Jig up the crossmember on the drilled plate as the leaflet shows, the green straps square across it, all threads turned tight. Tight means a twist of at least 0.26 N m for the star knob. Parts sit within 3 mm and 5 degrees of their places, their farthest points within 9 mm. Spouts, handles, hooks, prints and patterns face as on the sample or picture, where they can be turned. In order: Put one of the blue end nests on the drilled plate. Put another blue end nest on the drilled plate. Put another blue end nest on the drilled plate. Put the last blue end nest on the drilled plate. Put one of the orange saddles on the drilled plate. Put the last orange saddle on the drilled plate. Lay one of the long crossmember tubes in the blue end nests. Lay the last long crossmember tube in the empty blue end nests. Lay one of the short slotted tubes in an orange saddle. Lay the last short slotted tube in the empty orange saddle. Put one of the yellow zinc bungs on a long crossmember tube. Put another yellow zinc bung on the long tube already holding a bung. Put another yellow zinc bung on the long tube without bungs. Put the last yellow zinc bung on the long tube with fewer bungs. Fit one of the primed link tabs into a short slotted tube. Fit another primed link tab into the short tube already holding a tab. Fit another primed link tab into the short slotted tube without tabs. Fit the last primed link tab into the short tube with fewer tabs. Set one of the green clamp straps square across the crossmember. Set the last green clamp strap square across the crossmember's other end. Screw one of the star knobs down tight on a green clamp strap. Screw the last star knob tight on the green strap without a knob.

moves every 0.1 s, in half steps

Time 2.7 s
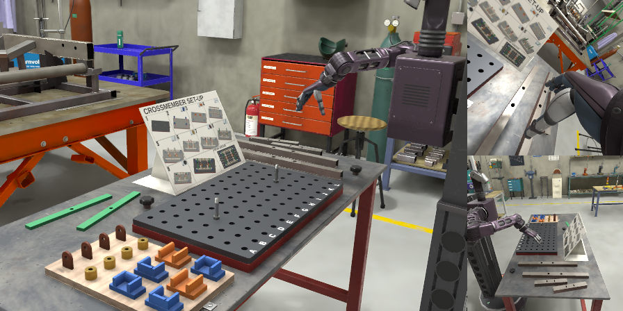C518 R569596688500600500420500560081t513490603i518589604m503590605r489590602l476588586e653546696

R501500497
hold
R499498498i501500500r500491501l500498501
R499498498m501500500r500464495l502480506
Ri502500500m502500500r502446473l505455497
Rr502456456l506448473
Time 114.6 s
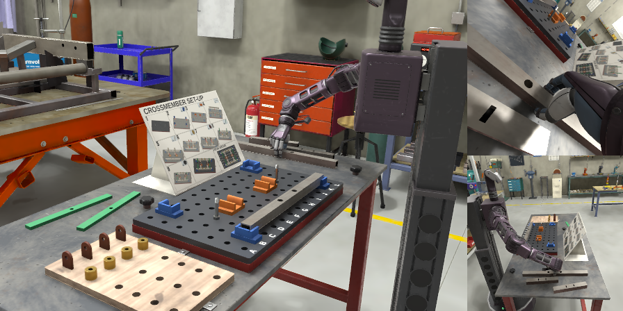C518 R550649724499600499449499414024t513523604i519560605m505560605r492534553l482533549e606570716

R501490497t503528488i499485496m500484494r500500498l501501498
R498482497r500500498
R499470498r500500498l500500498
R501460497t503528488r500500498l500500498
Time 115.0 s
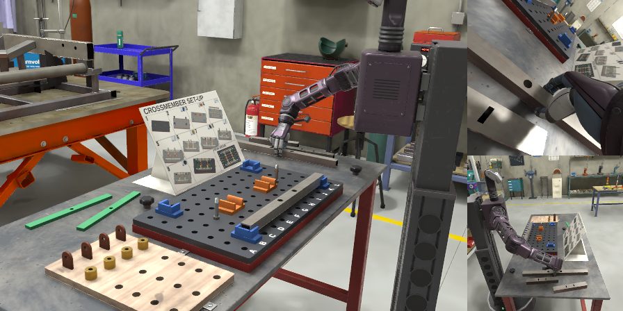C518 R550647724499600499449499414024t513523604i520559605m506559605r492534551l482534546e607569717

R503452498
R501452497r500501498l500500498
R501466497
hold
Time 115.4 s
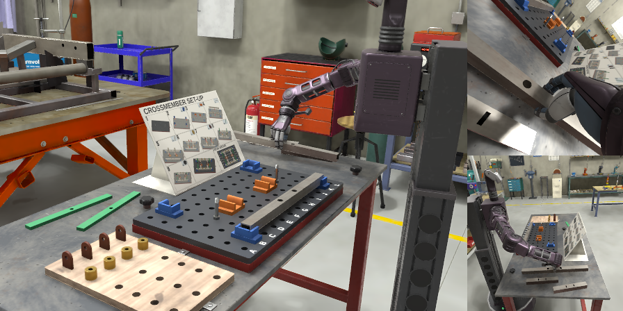C518 R550639724499600499449499414024t513523604i520559605m506559605r492535549l482534544e610565718

Rr500501498l500501499
hold
hold
R501482497
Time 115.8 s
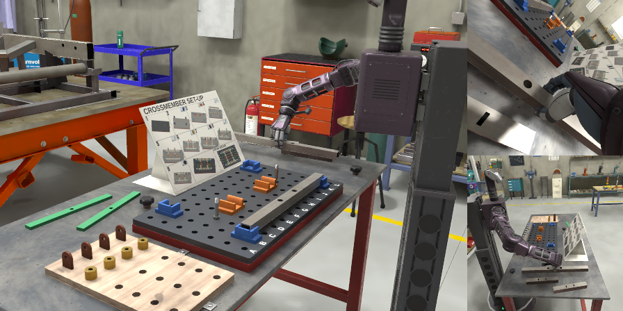C518 R550639724499600499449499414024t513523604i520559605m506559605r492536547l482535543e610565718

R501468497
R501454497
R501446494
R497438492500502500500
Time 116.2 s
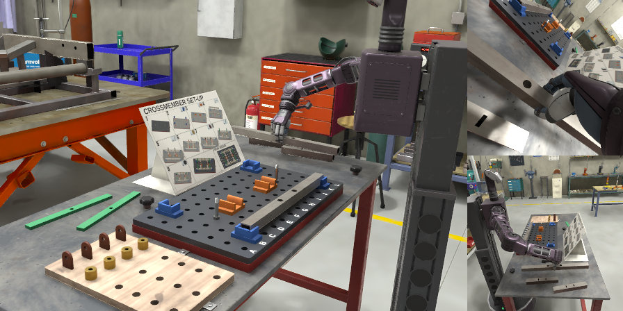C518 R550632724499600499449499414024t513523604i520559605m506559605r492536547l482535543e613562718

R495432492500506500500
R489424486499510498500
R485420479499514498500
R473422468498520497500
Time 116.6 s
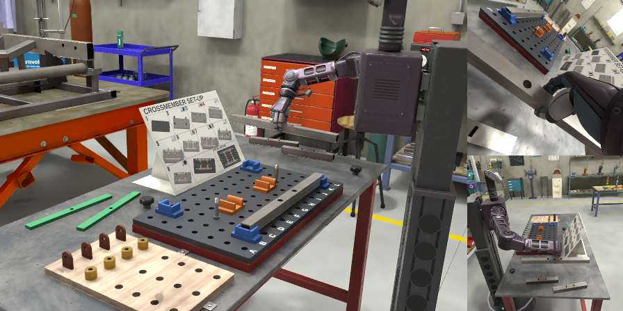C518 R548619722500600499444499417024t513523604i520559605m506559605r492536547l482535543e617558719

R464432457498526497500
R454452449497534495500
R449472445497538495500t505528488r500501500
R444486441497540492500e475496501
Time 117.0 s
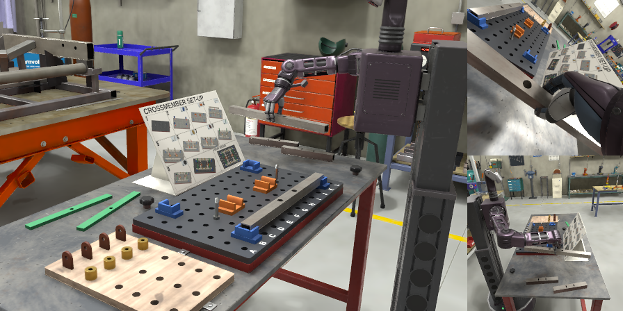C518 R541610715502600497430500428024t513523604i520559605m506559605r492536547l482535543e617556719

R443492439497542492500e472494501
R442494437497542492500e467494500
R445494438499542494500e461500498
R445494438499542494500e456500497
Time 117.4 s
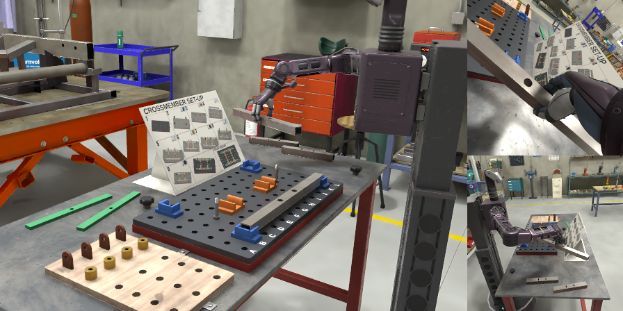C518 R528610702507600494412504453024t515523604i520559605m506558605r492536547l482535543e610555719

R445494438499542494500e447494495
R445492438499542491500t501529488
R445492438499542491500
R443492432499542491500
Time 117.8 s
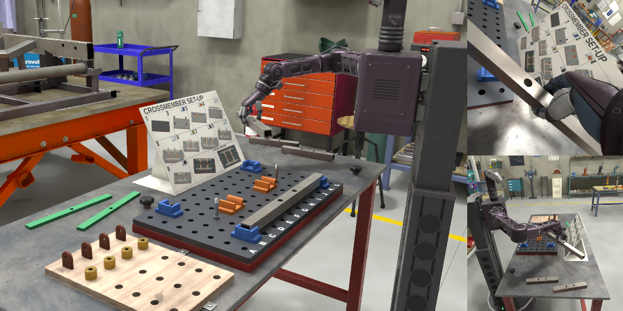C518 R517609690511599491403509480024t515523604i520559605m506559605r492536547l482535543e598555717

R445494423501542490500
R448492412501542490500
R448492402502542492500
R454492392502538492500
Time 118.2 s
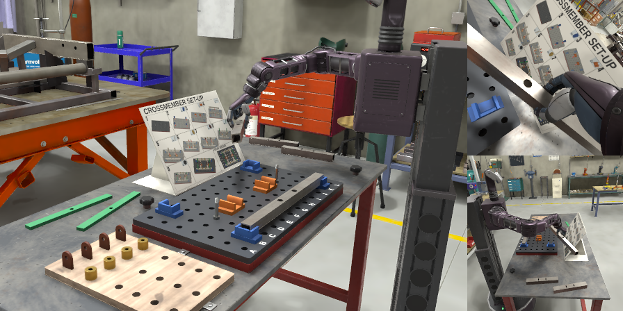C518 R506609674515598488402516507024t514523604i520559605m506559605r492536547l482535543e580554711

R460494386502534492500e402492441
R467494386503530493500e407486433
R472492388501526494500
R477492392501522494500
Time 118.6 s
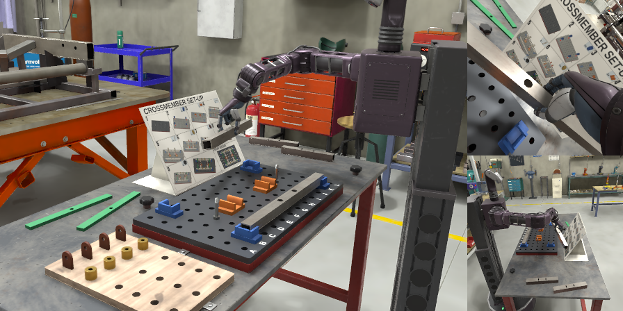C518 R498609652518598487406521528024t514523604i520559605m506559605r492536547l482535543e562553698

R482494396501518494500
R485494401502516496500
R488494409501516497500
R488496413501514497500
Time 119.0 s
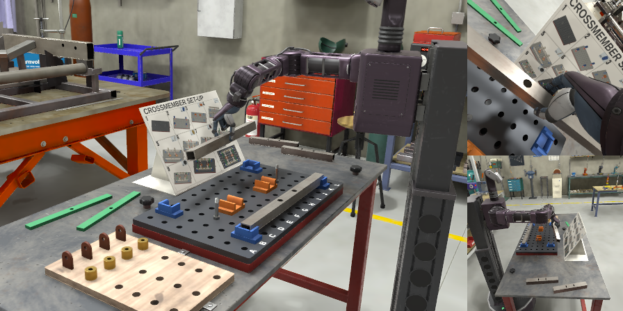C518 R495609634519597486411523538024t514523604i520559605m506559605r492536547l482535543e549554683

R487498419501512497500
R488504425501512497500
R490510431501512497500
R491516440502510499500
